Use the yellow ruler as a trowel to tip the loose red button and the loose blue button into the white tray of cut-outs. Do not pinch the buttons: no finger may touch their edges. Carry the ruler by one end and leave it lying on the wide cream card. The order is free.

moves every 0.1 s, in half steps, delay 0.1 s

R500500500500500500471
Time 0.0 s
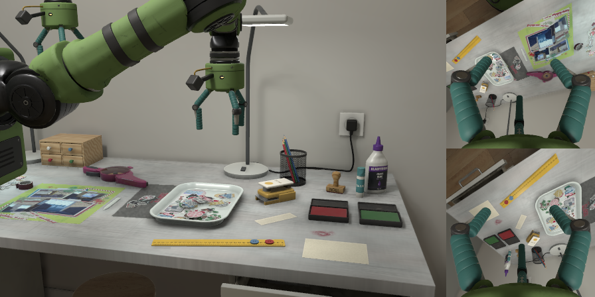C514 R502552489500600500401500515102e495488420 L404518527500600500401500515102e341475500

R493510501500496500500
R482524499500488500500
R466548500500476500500
R453570500500466500500
R443588501500460500500
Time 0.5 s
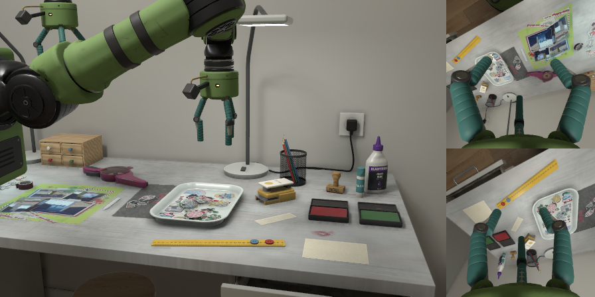C514 R499556489500600500400500508073e496490420 L404518527500600500401500515102e341475500

R438594501500458500500
R436596500500458500500
R438598501500456500500e517540532
R439602499500458500500e516542538
R441604500502462501500e513544548
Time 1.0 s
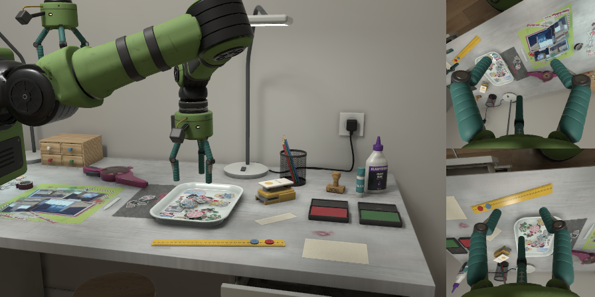C514 R484581489501600500404500471073e500499425 L404518527500600500401500515102e341475500

R445606500502470501500e504530564
R450610500502480501500e496516580
R456608501500488500500e489512587
R465598502e485512587
R478578502501498503500e485514569
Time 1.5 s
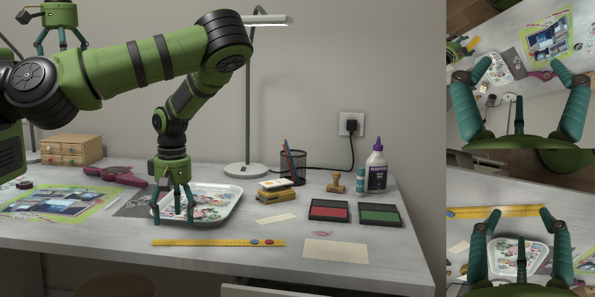C514 R472606489501600499412500453073e501505441 L404518527500600500401500515102e341475500

R490554501
R497532501502500501500
hold
hold
hold
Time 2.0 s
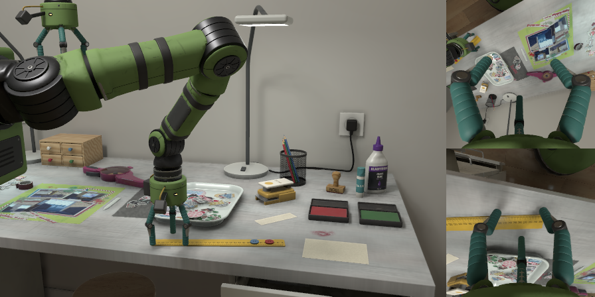C514 R469616490500600500412500452073e499508452 L404518527500600500401500515102e341475500

R500500500
hold
R500504500
R501510503
R501512503
R501512503
hold
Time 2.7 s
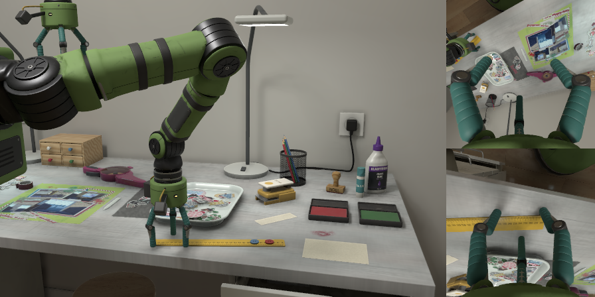C514 R470617490500600500412500453073e499508453 L404518527500600500401500515102e341475500

hold
R500500500
hold
hold
R500500500500500500461
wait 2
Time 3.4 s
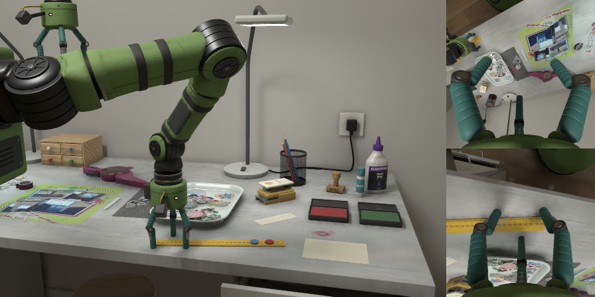C514 R470618490500600500412500453073e499509454 L404518527500600500401500515102e341475500

hold
hold
hold
R501502498
R501496498
R501486498
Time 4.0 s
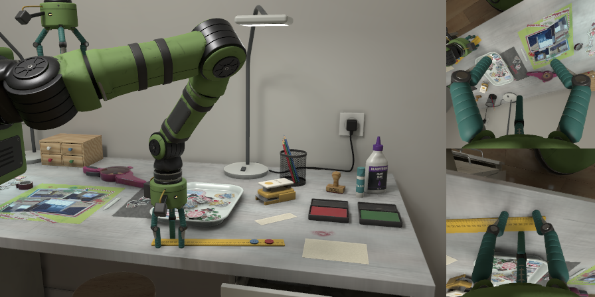C514 R469617490500600500412500453048e499508453 L404518527500600500401500515102e341475500

R500474500
R500468500
R500466500
R500468500
R500474500
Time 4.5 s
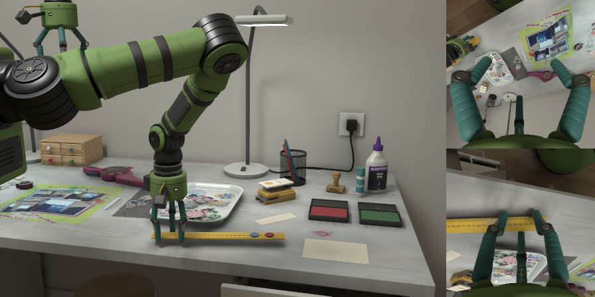C514 R470612490500600500412500453048e499506450 L404518527500600500401500515102e341475500

R500484500
hold
hold
hold
R499500502500498500500
R496500500500494500500
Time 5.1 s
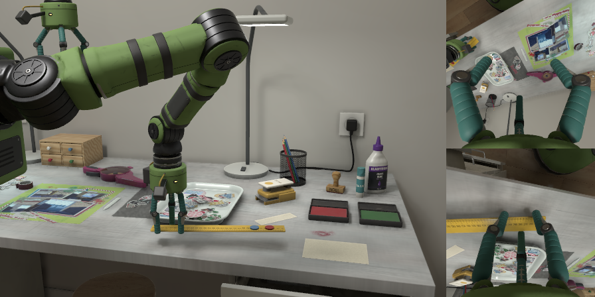C514 R470608490500600500412500453048e499504447 L404518527500600500401500515102e341475500

R492500498498486499500
R488500498496478498500
R483500498496470498500
R477500497497464501500
R475500496499462502500
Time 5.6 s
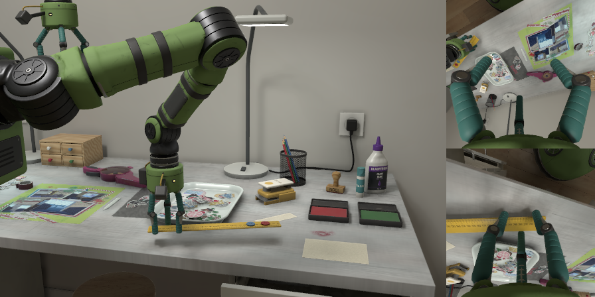C514 R467609490501600498419499442048e498503451 L404518527500600500401500515102e341475500

R475498496500460500500
R476500494500460500500
R475500496500460500500
R477500497500462500500
R477498497500462500500
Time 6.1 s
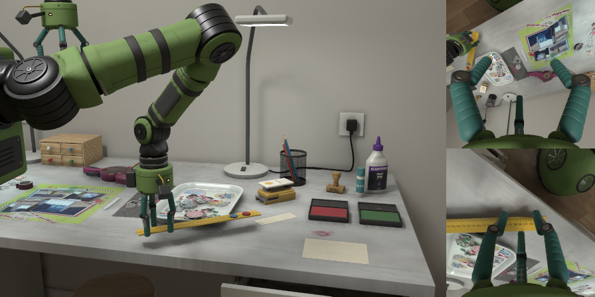C514 R462609489501600498442499419048e496502455 L404518527500600500401500515102e341475500

R477500497500462500500
R477500497500462500500
R477500497500464500500
R479498498500464500500
R480496499501466503500
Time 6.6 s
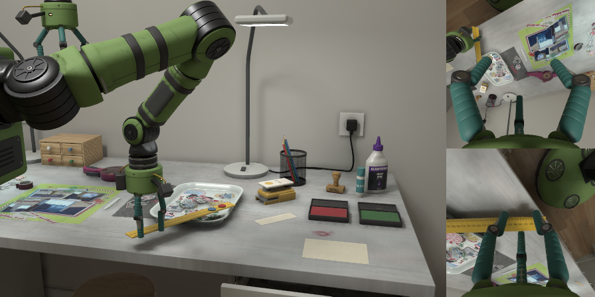C514 R456609488501600498469498405048e493500460 L404518527500600500401500515102e341475500

R480492499500470504500
R485488499497476505500
R488482501494480506500
R495478502491486509500
R498476504488492509500
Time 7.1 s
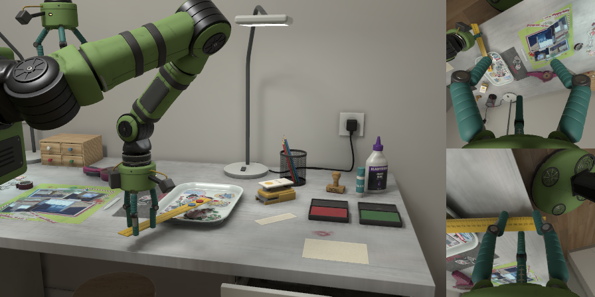C514 R452606488499600496492496400048e491498462 L404518527500600500401500515102e341475500

R500478504486496509500
R502478505486498509500
R503476506486500509500
R503472506486500509500
R505468507487500507500
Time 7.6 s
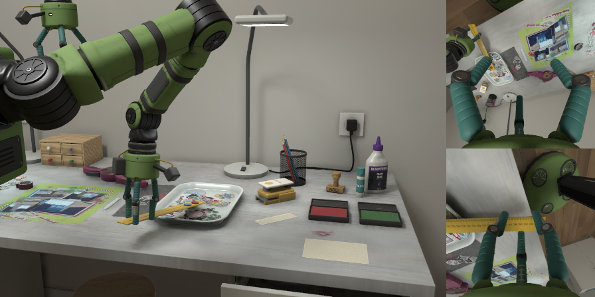C514 R452601489491599486497486401048e492497460 L404518527500600500401500515102e341475500

R504464509487500507500
R504464509486500509500
R504464509486500509500
R506466510486500509500
R506468510487500507500
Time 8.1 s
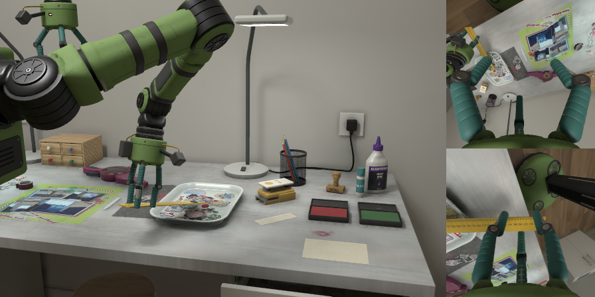C514 R453593491484596475499475403048e493497458 L404518527500600500401500515102e341475500

R505478507491500504500
hold
hold
R500500500500500500500
hold
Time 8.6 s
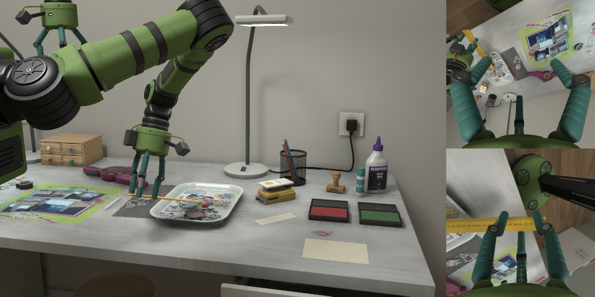C514 R454588492481593470500469405048e493497458 L404518527500600500401500515102e341475500

hold
R504502497504506497500
R509504496507512495500
R520508493511522492500
R528510490515528490500
R538514489517534486500e518498446
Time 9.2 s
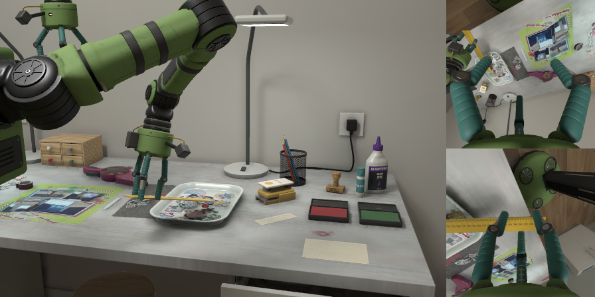C514 R456589491482595476489474404048e494496455 L404518527500600500401500515102e341475500

R544514490517534484500e516498445
R552514492516536483500e515502447
R558516493513536484500e516508449
R566518492511538483500e512506452
R572518493511538483500e508502456
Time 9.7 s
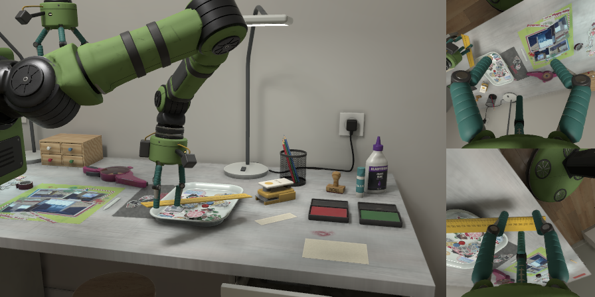C514 R468593489489599492460488409048e498497442 L404518527500600500401500515102e341475500

R580518495509538484500
R586516496506538485500
R594516498504540488500
R598514500502542492500
R602514500500542496500
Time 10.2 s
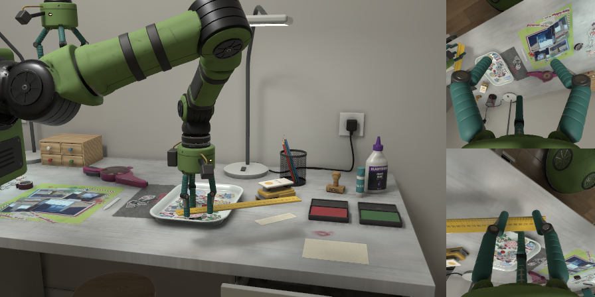C514 R488597488499600500432499427048e500499433 L404518527500600500401500515102e341475500

R602514500501542498500e506518492
R603516503501542498500e508524498
R604518506501542498500e511536501
R606526505499542497500e512546504
R610534502501538498500e512556511
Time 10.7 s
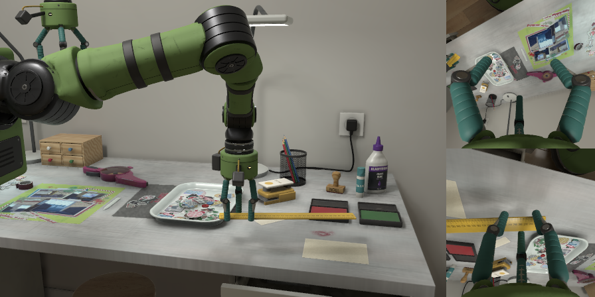C514 R512601488499600500411499454048e502504430 L404518527500600500401500515102e341475500

R607542496501532498500e511558517
R599550489501524498500e504540530
R576554486e501526541
R550554491e498520542
R525542495
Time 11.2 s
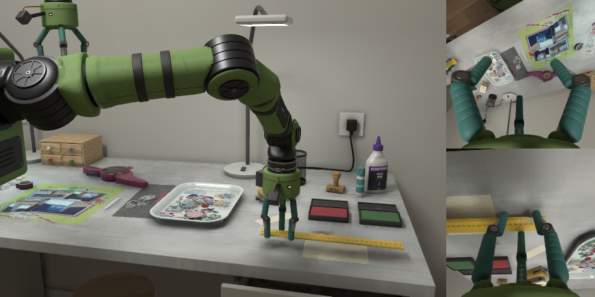C514 R534612485499600500404499473048e504515435 L404518527500600500401500515102e341475500

R512530499
R504516500
R502508501500500500500
hold
hold
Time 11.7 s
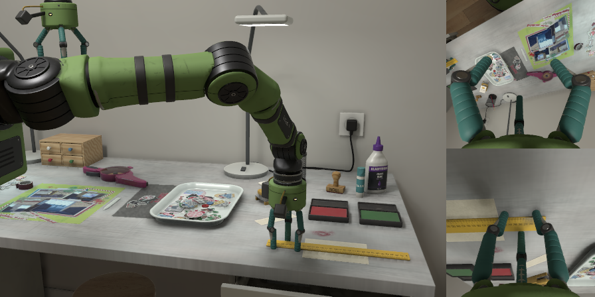C514 R536617485500600500404500473048e504518440 L404518527500600500401500515102e341475500

hold
R498500499500500500525
R498498499
R500490500
R500478500
R500450500
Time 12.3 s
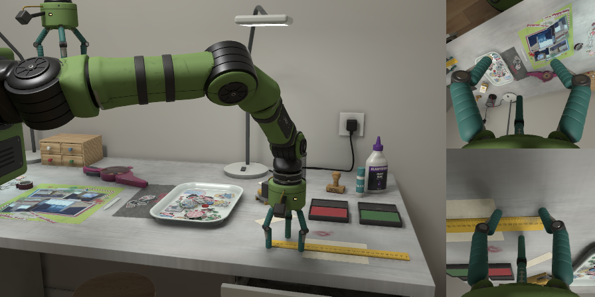C514 R536617485500600500404500473073e504518439 L404518527500600500401500515102e341475500

R500422500
R500404500
R499404497e501488451
R499432497e500494466
R499468497e500498484
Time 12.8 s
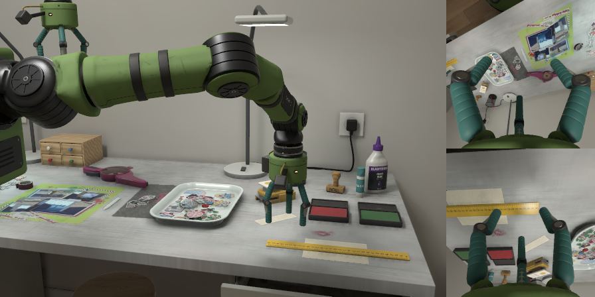C514 R536600485500600501404500473073e504514430 L404518527500600500401500515102e341475500

Re500498500
hold
hold
hold
hold
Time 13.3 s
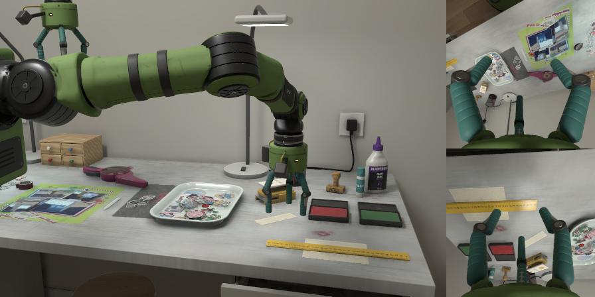C514 R536596485500600500404500473073e504514428 L404518527500600500401500515102e341475500

hold
hold
hold
hold
hold
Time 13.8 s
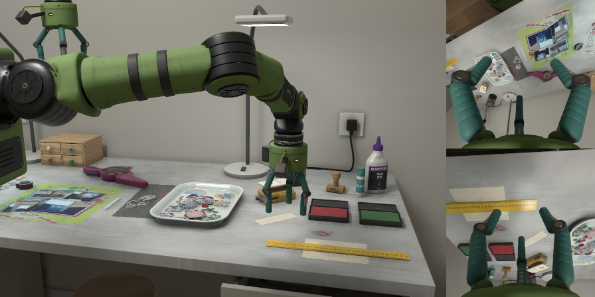C514 R536596485500600500404500473073e504514428 L404518527500600500401500515102e341475500

hold
hold
hold
hold
hold
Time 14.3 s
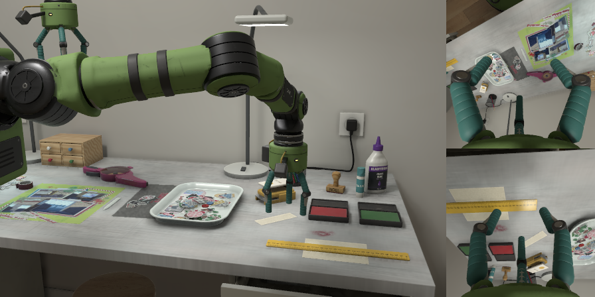C514 R536596485500600500404500473073e504514428 L404518527500600500401500515102e341475500

done
